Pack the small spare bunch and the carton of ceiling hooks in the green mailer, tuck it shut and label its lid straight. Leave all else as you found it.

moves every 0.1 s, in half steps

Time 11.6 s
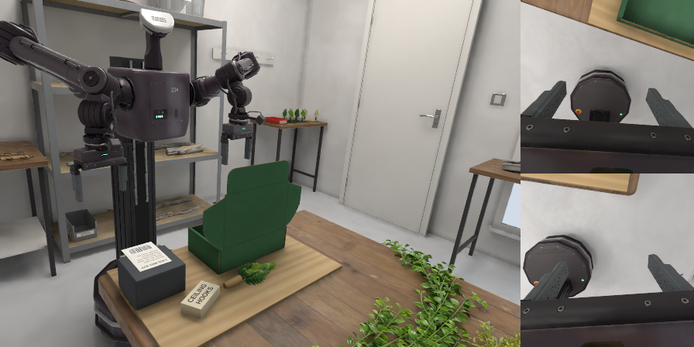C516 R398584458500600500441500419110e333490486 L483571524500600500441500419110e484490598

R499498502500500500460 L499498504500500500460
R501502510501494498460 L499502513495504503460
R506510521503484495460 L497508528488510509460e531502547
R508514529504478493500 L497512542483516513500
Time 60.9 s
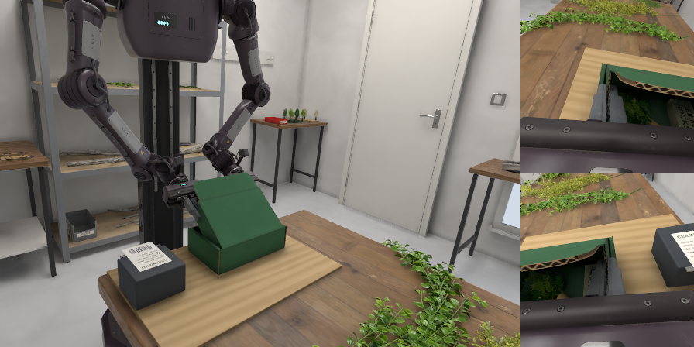C516 R465597459560541431423505437002e384516471 L506597495562540433429494430002e496516579

hold
hold
R499498502500498500523
hold
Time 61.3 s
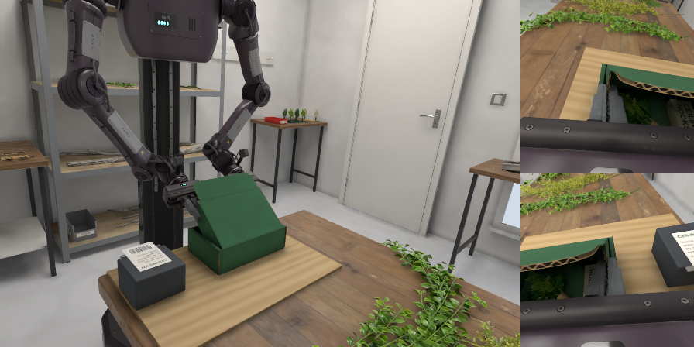C516 R465597459560541431423505437002e384516471 L506597495562541433429494430002e496516579

hold
hold
hold
hold
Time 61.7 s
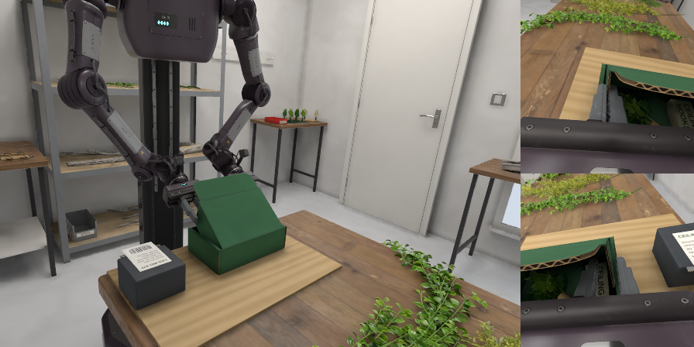C516 R465597459560541431423505436025e384516471 L506597495562541433429495430002e496516579

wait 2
R496498501
R485490514
R470482527e469504506
R450476515502494508500e438494486
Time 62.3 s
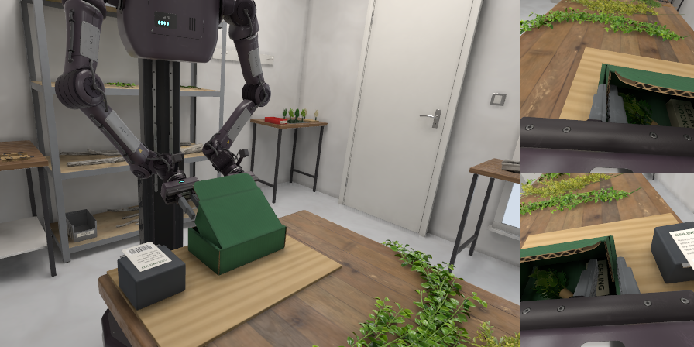C516 R462595462560541431423505436025e381516471 L506597495562541433429494430002e496516579

R436474494502488516500e415474455
R444474476504482522500e415458438
R460474467507480525500
R481470474507478525500
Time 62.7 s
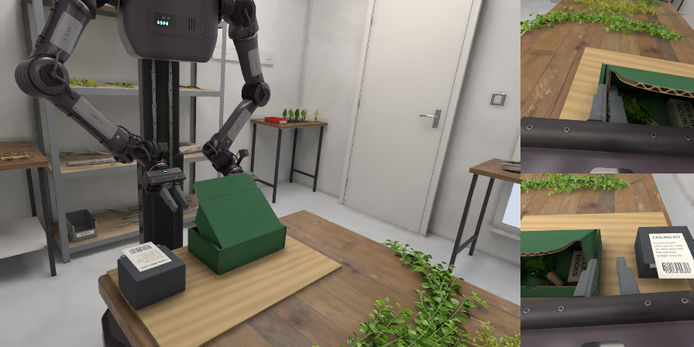C516 R450589458560554441431496427025e364508459 L506597495562541433429495430002e496516579

R499464488507478525500
R512462497507478527500
R516460500507478527500
R516460500507478527500
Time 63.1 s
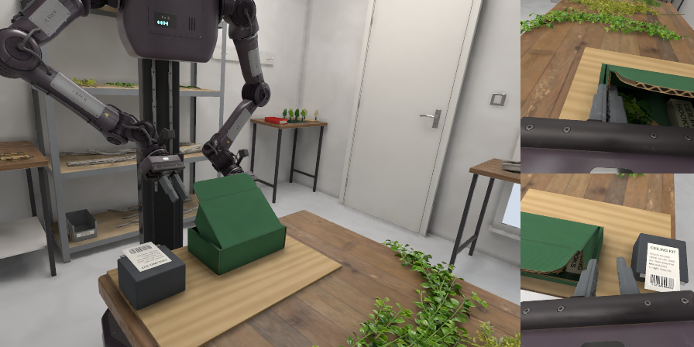C516 R452581456556568454447488416025e358496447 L506597495562541433429495430002e496516579

R516460500507478527500
R517460502507478527500
R518462504507478525500
R521466507507478525500
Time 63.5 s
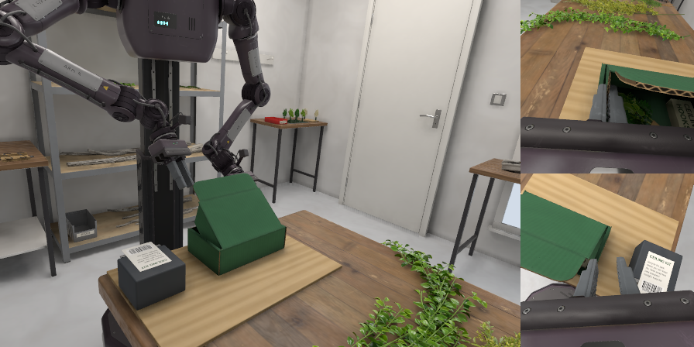C516 R456572456548581466464483408025e354489443 L506597495562541433429495430002e496516579

R521472509505480528540e521530515
R526478514506480529540
R532484518508478529540
R542490524507478527540
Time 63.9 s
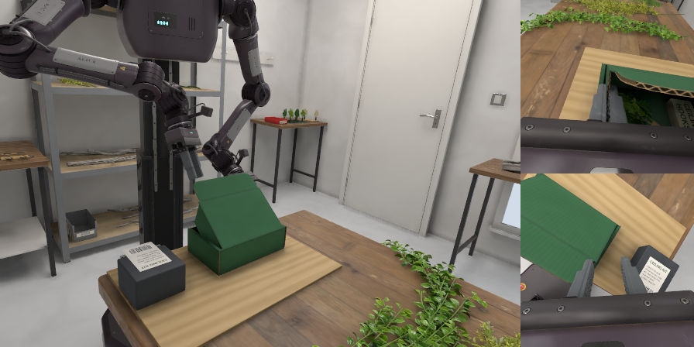C516 R462567458535591477483482403043e364497447 L506597495562541433429495430002e496516579

R550498532508478529540
R558502538508478529540e639516516
R560502540507478527540e642484503
R553502535505480526540e628466499
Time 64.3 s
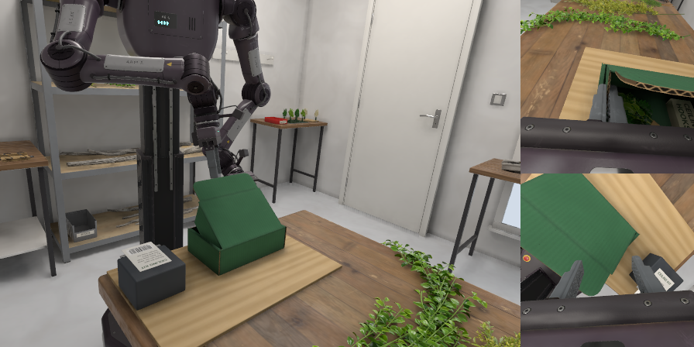C516 R475567465518597487503486401072e392501450 L506597495562541433429495430002e496516579

R541502528504484522538e605454497
R521500517503490512500e563464495
hold
R496500501500500500500
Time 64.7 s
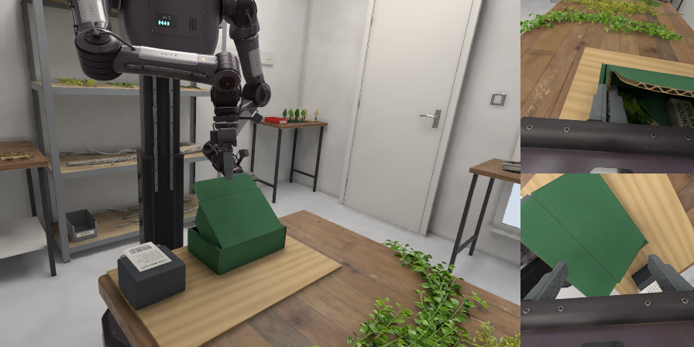C516 R481567469509599490512489401110e406494449 L506597495562541433429495430002e496516579

hold
R496500501
R491506506e498494494
R487516512e497488488
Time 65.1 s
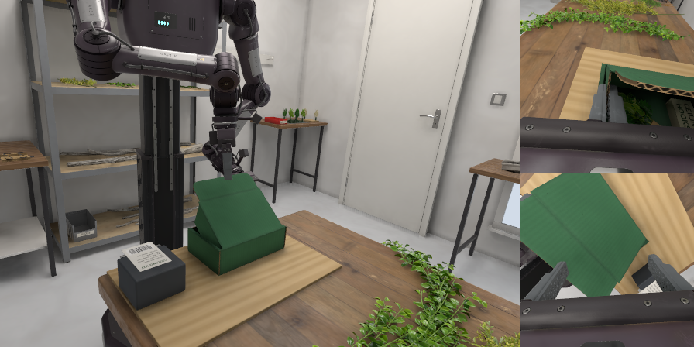C516 R481567469509599490512489401110e406494449 L506597495562541433429495430002e496516579

R485520514e497488488
R483520515e499488488
R483520515e499486488
R483522513e502486491
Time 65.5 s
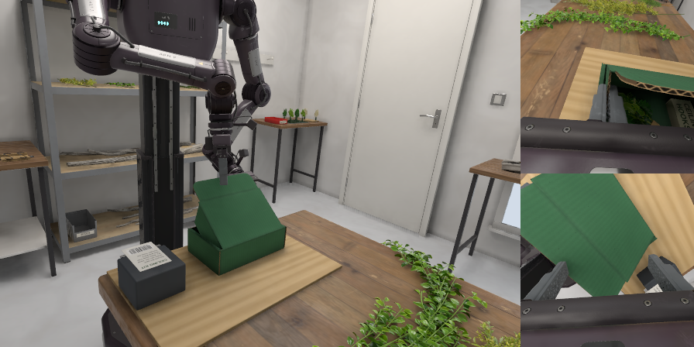C516 R477573472509599489512488401110e406491446 L506597495562541433429495430002e496516579

R485522514e499496496
R489520511 L498498501500500500523
R490516509
hold
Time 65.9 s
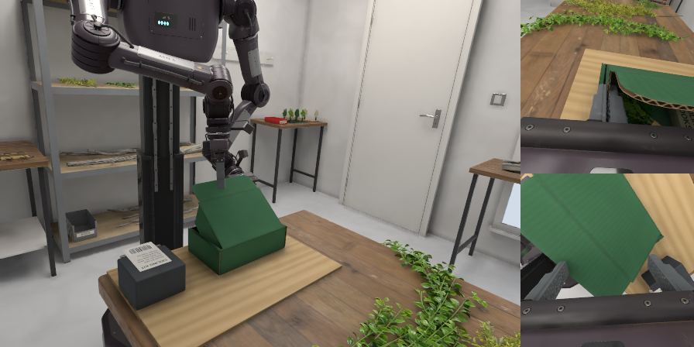C516 R476576474510599490511489401109e406490446 L506597496563539432428496431002e495516578

hold
R493508504498498501500
R496506501
L497498503
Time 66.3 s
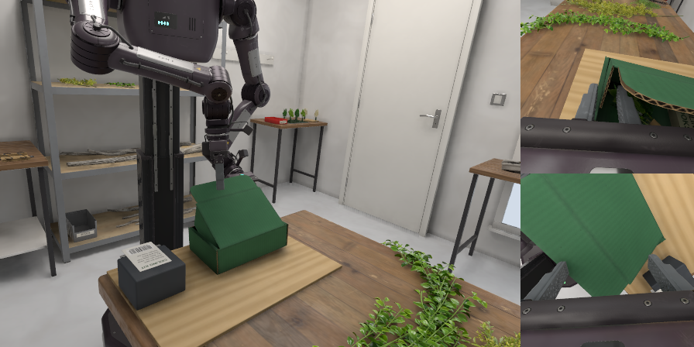C516 R475577474509599491512490401109e405491446 L506597495563540433428495430025e496516579

L484490517e497494519
L474480534501500504500e490488538
L490482556504502507500e504472561
L523488570506502509530e534458565
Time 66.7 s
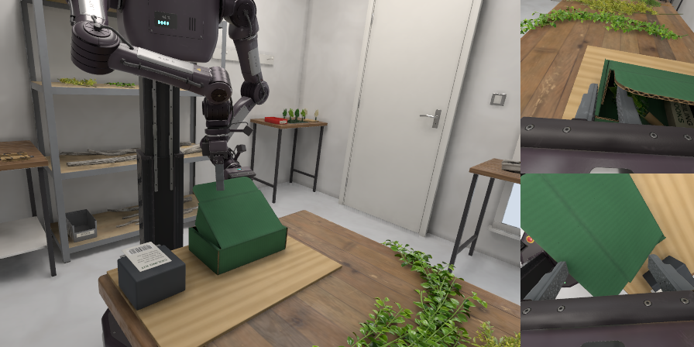C516 R475577474509599490512489401110e406491446 L503594502561542434429494430025e495513587

L551492565508504514500
L569498548512506520500
L565498509515508525500
L551492474516510529500
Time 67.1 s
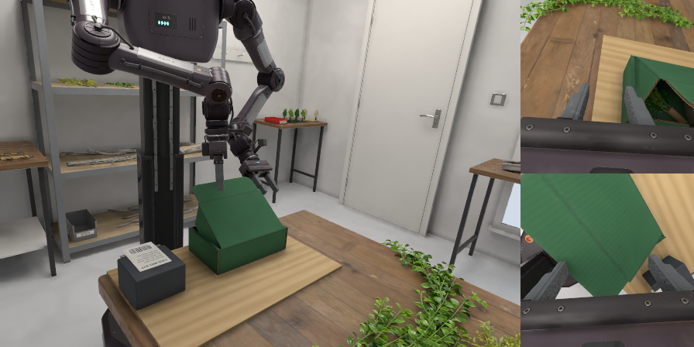C516 R475577475509599490512489401110e405491446 L517593512551557435427489433055e512500596

L541486452519510530500
L535486445519510530500
L534486443519510530500
L535486445519510530500
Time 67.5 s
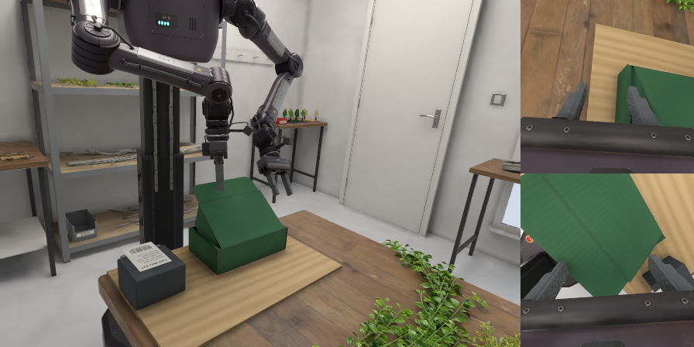C516 R475577474509599490512489401110e405491446 L525591502534572440426482436055e528487592

L533486446519510530500
L529488445519510532500
L519496441521510532500
L504506437520510530500e506536432
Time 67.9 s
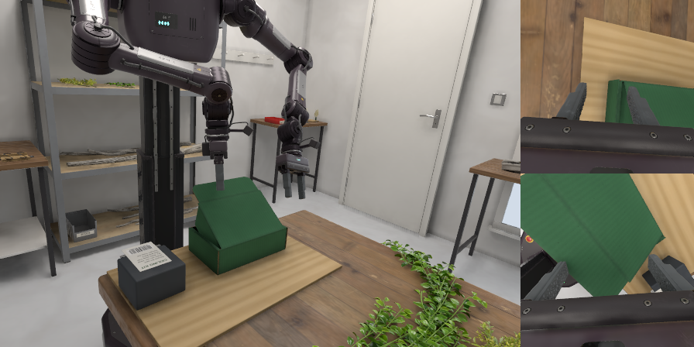C516 R475577474509599490512489401110e405491446 L533588487509587451427472438055e534485584

L477520432518510528500
L453532426518508528500
R498498501495500495500 L437542426515508525500
R498494501489500490500 L433544427514508521500
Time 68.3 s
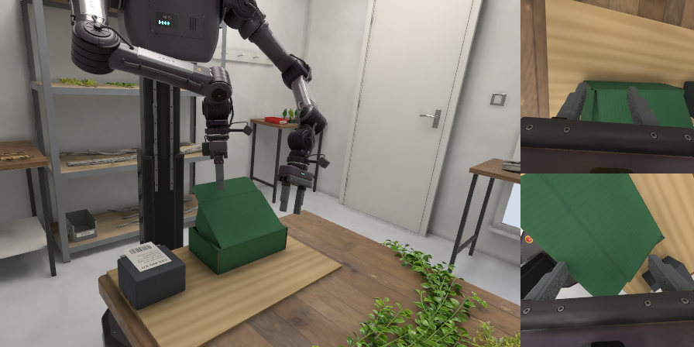C516 R475577474510599489513488402110e405491446 L526595470487592462429465439055e531498565

R496494501487502489500 L432544431514508521500
R496494501487502489500 L436542432512506520500
R496492501486500487500 L445542449508504514500
R497492503486500487500 L458542466506502509500
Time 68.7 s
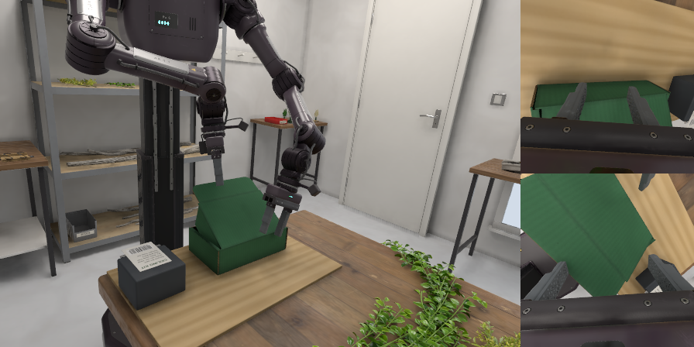C516 R475575475519596479510477403110e403491445 L512605455472591471432459439055e522505541

R497494503487500489500 L469542484
R497494503487500489500 L476540494
R497492503489500489500 L481528505500500500500
R497494503489500490500 L484512510
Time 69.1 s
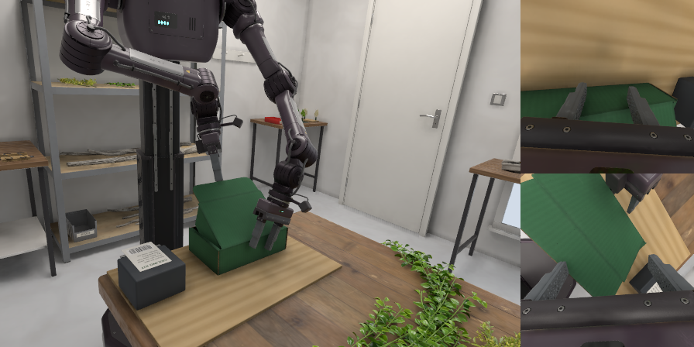C516 R475574475527592470508467406109e401491444 L506614453470591473433459438055e515507533

R497496503 L490502509
R498498501498500499500
hold
hold
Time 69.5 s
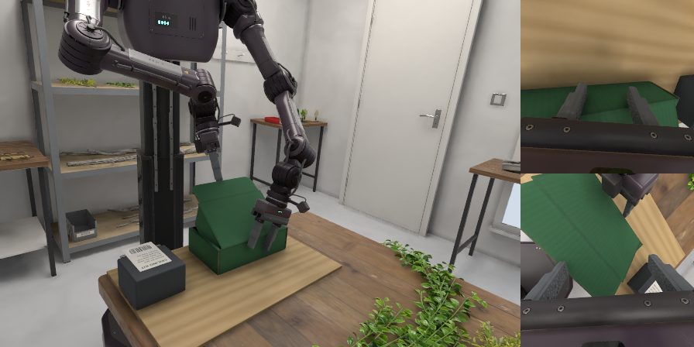C516 R474573475529590468507465407110e401491444 L505614454470591473432459439055e515507534

R497496503490500492500
R495492505481500484500
R497492505481502482500
R499498504481504484500
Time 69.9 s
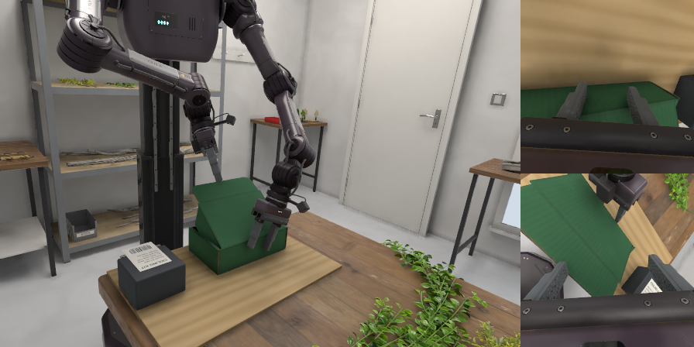C516 R474572476538582458503453412110e401490444 L505614454470591473432459439055e515507533

R502510506484506486500
R505520505486506485500
R506522500486504485500
R505522495484504486500
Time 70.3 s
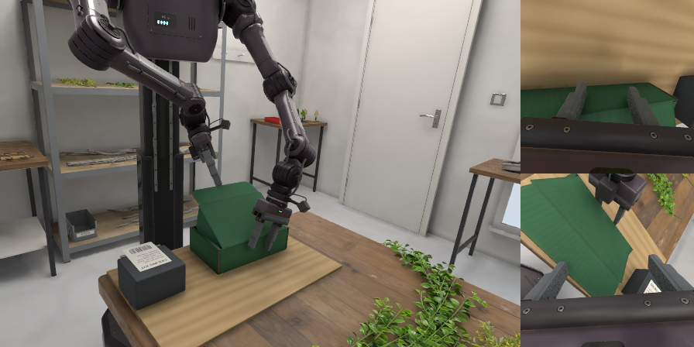C516 R472576479544575450498446416110e408488445 L506614453470591472432459439056e515507533

R506516490487504489500
hold
hold
R510510485494506493500
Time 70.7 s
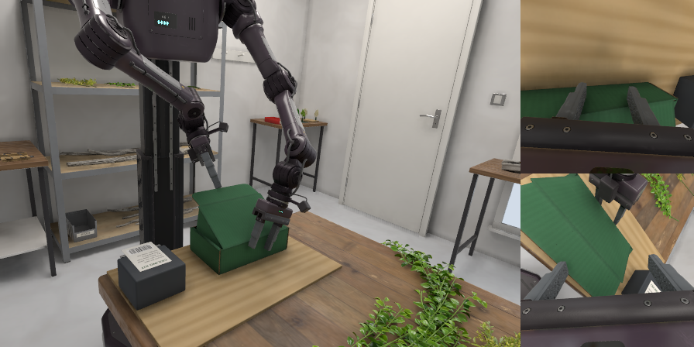C516 R472577480545573449497444417110e410488446 L506614453470591472432459439056e515507533

R510518485
R512522482492506494500
R514522482492508492500
R510522485
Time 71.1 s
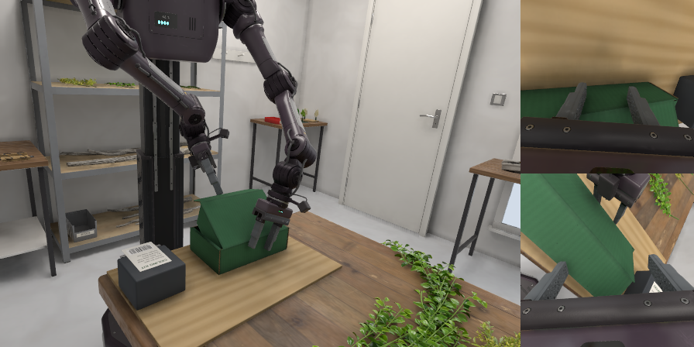C516 R473581478545572447494443418110e413488448 L506614453470591473432459439055e516507533

R506524492495504495500
R507524494
R505520495
R503512497 L491502506
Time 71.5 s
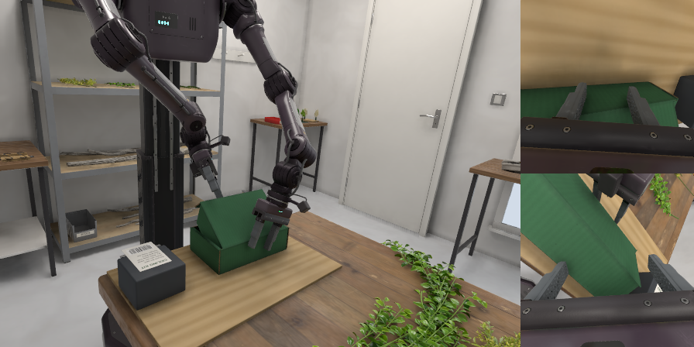C516 R474587476545570445492441419109e416488451 L506614454470591473432460439055e516507533

hold
hold
hold
R503510495508502506500
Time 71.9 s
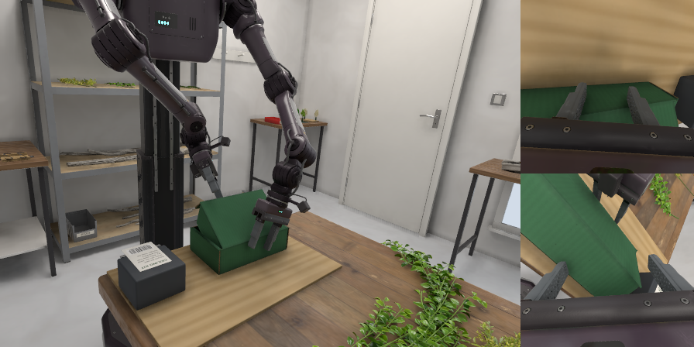C516 R475587476545571445493442419109e417488451 L506614454470591473432460439055e516507533

R508522492516502512500e496496493
R509526487521502515500e498494492
R511526487524500518500
R511524487524500518500
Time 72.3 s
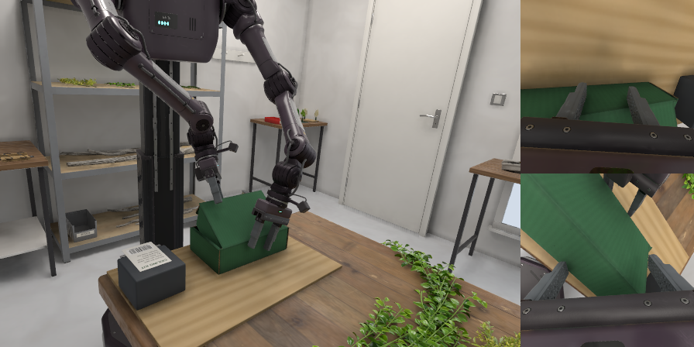C516 R477593474534584458500456410110e415488449 L506614454470591473432460439055e516507534

R509520487524502518500
R508520490524502518500
R508520490524502518500
R508520490524502518500
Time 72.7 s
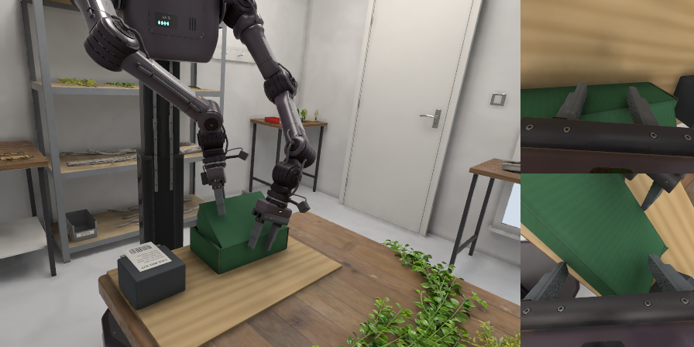C516 R479597471521595475505473404110e414488449 L506614454470591473432460439055e516507534

R508518490522502519500
R506518490516502514500
R504520493513502509500
R501520498508500506500
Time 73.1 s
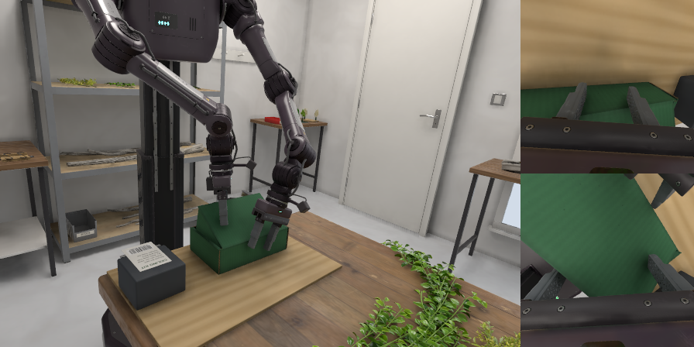C516 R480601470511598486507485401110e416490452 L506614454470591473432459439055e516507534

R498522501505500503500e514504515
R495522505509502504500
R493516506512502505500
R495512505511502503500
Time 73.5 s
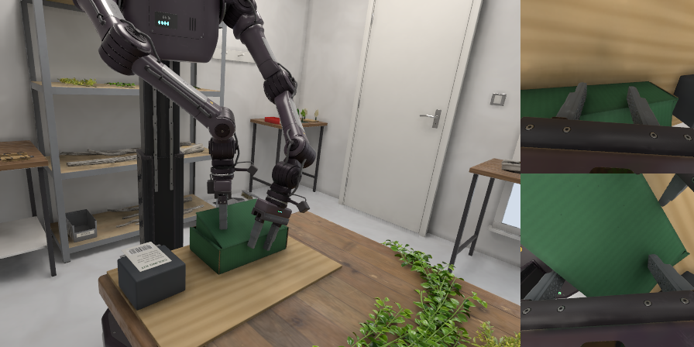C516 R479604470507599489507488401110e419490454 L506614454470591473432459439055e515507533

hold
hold
hold
R495506503506500500500
R490506503504490501500
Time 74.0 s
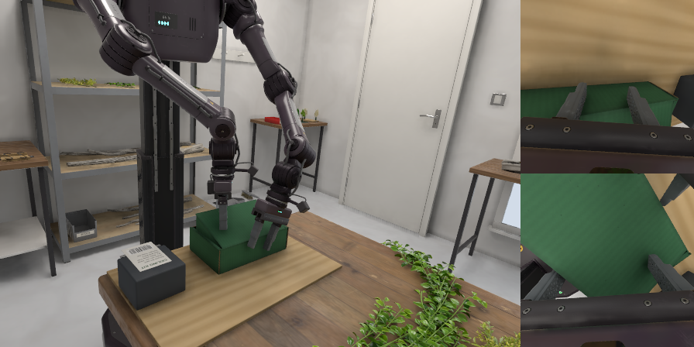C516 R479604470506599489507489401110e419490455 L506614454470591473432459439055e515507534

R486508502504480499500
R481506499502472499500
R479506497501468502500
R481510497501470504500
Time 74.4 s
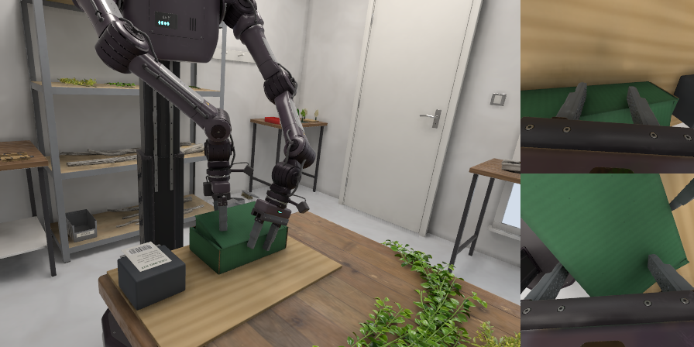C516 R477605470508599489527488405109e418489452 L505614454470591473432459439055e515508534

R483514498501476504500
R487520499501486502500
R494522500
R496520499502498501500
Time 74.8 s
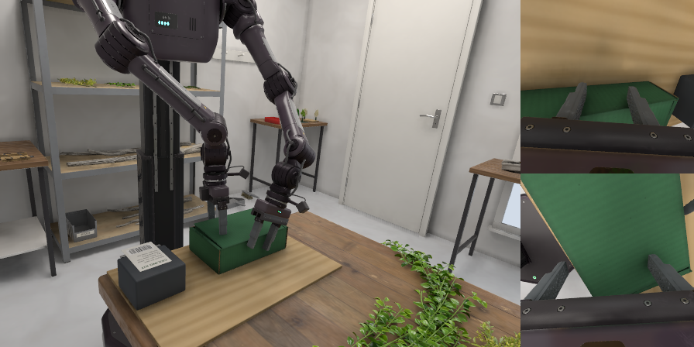C516 R475609469508599490538487409109e418489453 L505614454470591473432459439055e515508534

R496516499
hold
hold
R496482501 L507482494
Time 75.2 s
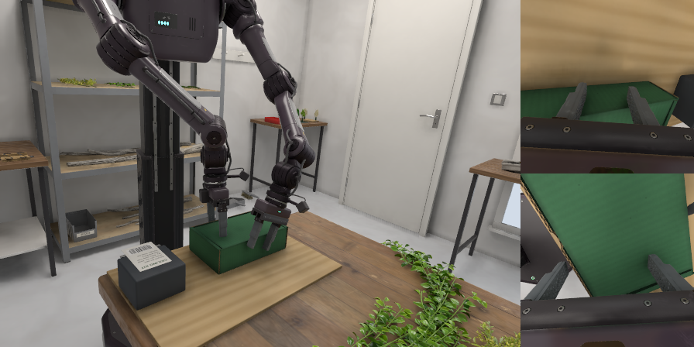C516 R475610469508599489539487409109e418490454 L505614454470591473432459439055e515508534

R494454500504500501460 L515460488
R486430493508506500460 L519434493500498500500
R474422486512512499460 L517422508502492499500e539482537
R461442477516520498500 L511436511504480501500
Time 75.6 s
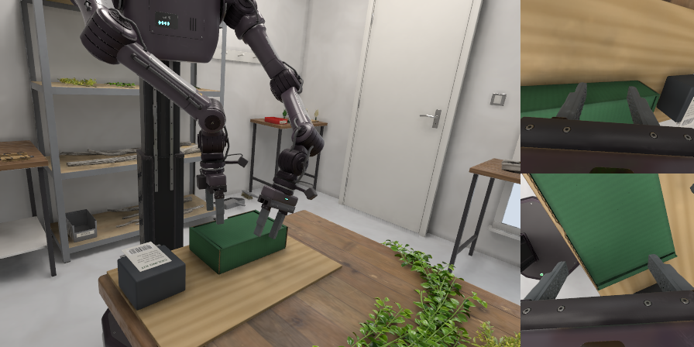C516 R473599468508599493536491407110e412483444 L509604453470591473434459437055e522505540

R450470470522526496500 L502458508507470502500
R445486465524528496460 L499474504509466502500
R446492463523528494471 L499480502509464502535
R449496464523528494500 L499484504509464502500
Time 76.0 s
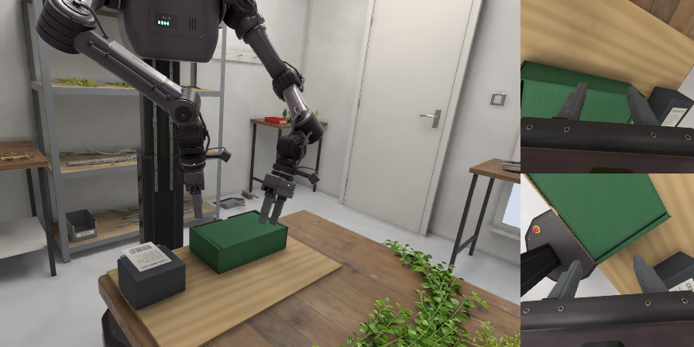C516 R461592459512599509514507401070e394481435 L510595454476593471453463420055e523505545

R447496467524528496500 L500486506509466502500
R449494466524528496500e435490489 L499486504507466502500
R449494464524528496500 L497488505506464500500
R449492464524528496500 L497488505508464500500
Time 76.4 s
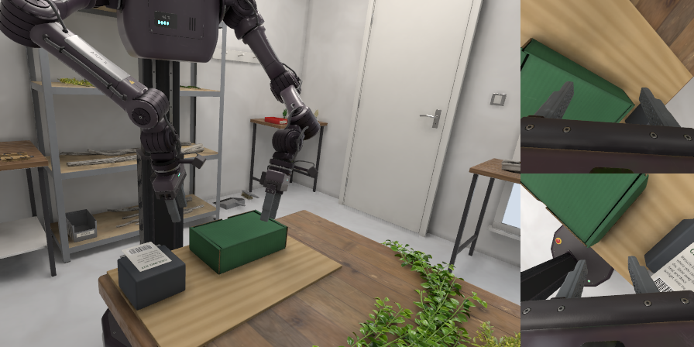C516 R450591451518595523493525403055e378479433 L511592455483594472478468408090e521507549

R449494464524528496500 L497490503509466502500
R451494464524528496500 L497490503509466502500
R453492463524528496500 L497490505509466502500
R451492464524528496500 L497490505509464502500
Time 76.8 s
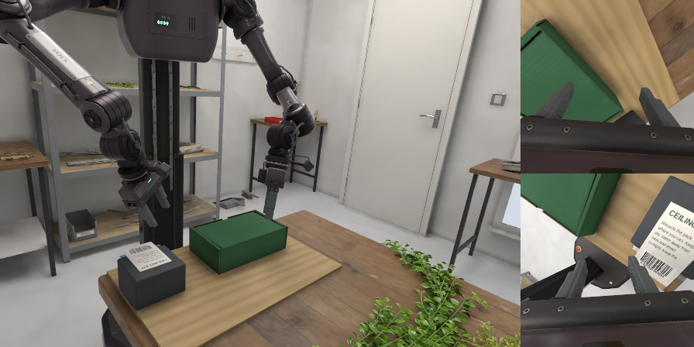C516 R439589442528589535474543413055e365478434 L510590456489596475504475403090e518509549

R451492464522528496500 L497492505507464502500
R451492464521528494500 L498492507506466500500e466520497
R451492464523528494500 L498492507508466500500e449528495
R452492461524528496500 L498492507509466502500e444528492
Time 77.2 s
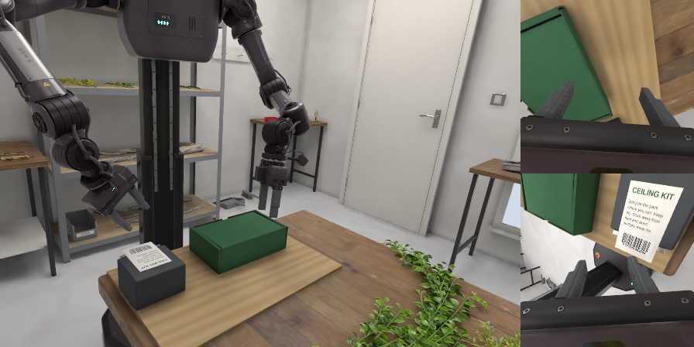C516 R428588434540581543458558430055e356478436 L510588456495597478531481407090e511514549

R452494461524528496500 L497492505509466502500e442526491
R455504463522526496500 L497494505509464502500e440524491
R458518468520524497500 L498494507509464502500e440520491
R476532482512514497500 L498492507508466500500e444516492
